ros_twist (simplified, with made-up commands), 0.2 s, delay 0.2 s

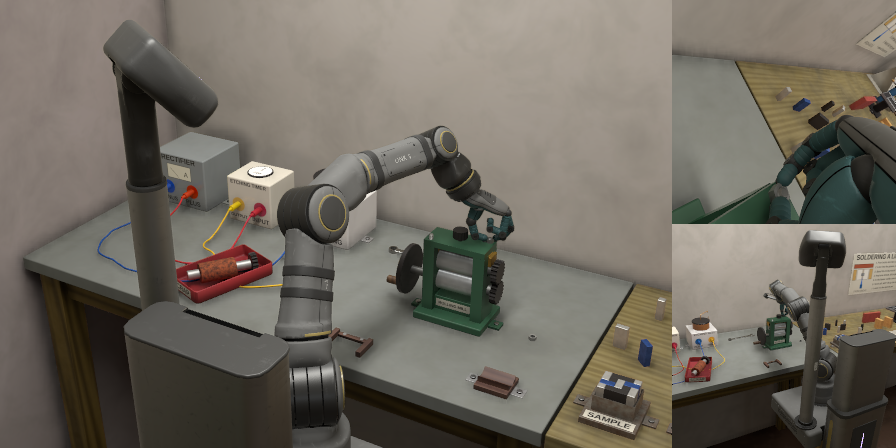R 553 -85 162, 0 0 -100, 41 -91 0, 3, tips 11 29 91, 16 50 93, 5 38 53. Base. Camera -874 -621 961, 76 46 -45, 51 -86 -1

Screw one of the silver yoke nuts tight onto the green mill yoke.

twist: {linear: {x: 0.001, y: 0.002, z: -0.006}, angular: {x: -0.02, y: -0.02, z: 1.76}}
gripper: {position: 0.007}
thumb: {thumb_x: 0.000, thumb_y: -0.013, thumb_z: 0.001}
index: {index_x: 0.000, index_y: 0.012, index_z: 0.001}
middle: {middle_x: 0.000, middle_y: 0.000, middle_z: 0.000}
cmd_vel: {linear: {x: 0.000, y: 0.000}, angular: {z: 0.00}}
